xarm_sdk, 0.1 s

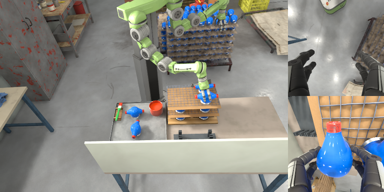R 673 -118 261, 30 4 -95, -69 70 -19, 70, tips 19 -44 146, 18 43 146, -18 41 146, -18 -45 147. L 263 645 343, 1 -1 -100, -87 50 -1, 111, tips 18 64 147, 18 -64 146, -18 -64 147, -18 64 147. Base. Camera 1197 -1039 1396, -56 39 -73, 67 73 -12
right.set_servo_cartesian([673.1, -117.6, 260.7, -168.7, 13.6, -132.6])
right.set_gripper_position(474)
right.move_thumb(19.0, -43.6, 146.4)
right.move_index(18.4, 42.7, 146.3)
right.move_middle(-18.4, 41.5, 146.1)
right.move_ring(-18.4, -45.3, 146.6)
left.set_servo_cartesian([262.9, 644.9, 342.7, -179.5, -0.1, -120.1])
left.set_gripper_position(751)
left.move_thumb(18.1, 63.6, 146.6)
left.move_index(18.4, -63.8, 146.4)
left.move_middle(-18.4, -63.7, 146.8)
left.move_ring(-18.4, 63.8, 146.7)
base.move(0.0, 0.0, 0.0)

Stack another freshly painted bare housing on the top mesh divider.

right.set_servo_cartesian([671.9, -118.0, 262.5, -168.6, 13.6, -132.5])
right.set_gripper_position(446)
right.move_thumb(19.0, -44.6, 146.4)
right.move_index(18.4, 43.3, 146.9)
right.move_middle(-18.4, 42.0, 146.7)
right.move_ring(-18.4, -45.9, 147.1)
left.set_servo_cartesian([262.6, 644.7, 343.0, -179.6, 0.0, -120.1])
left.set_gripper_position(753)
left.move_thumb(18.0, 63.8, 146.5)
left.move_index(18.4, -64.2, 146.4)
left.move_middle(-18.4, -64.0, 146.7)
left.move_ring(-18.4, 64.1, 146.6)
base.move(-0.1, 0.0, 0.0)
